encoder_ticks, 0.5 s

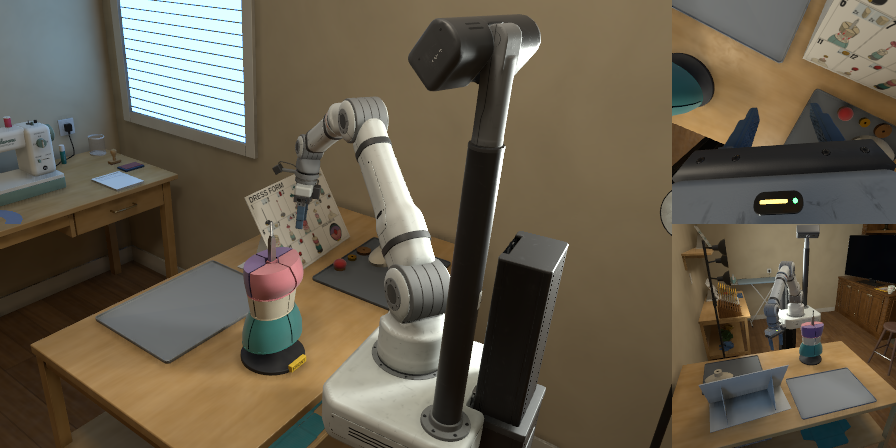R joints 36 43 79 7 58 -66, 582 -355 250, 6 9 -99, 43 -90 -6, 66. Torso joints 599. Base. Camera -305 964 977, 46 -78 -42, -86 -52 4
2462,2534,2953,2131,2712,1300,66,599,0,0,2048

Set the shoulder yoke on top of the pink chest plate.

2584,2639,2838,2128,2622,1527,66,599,0,0,2048
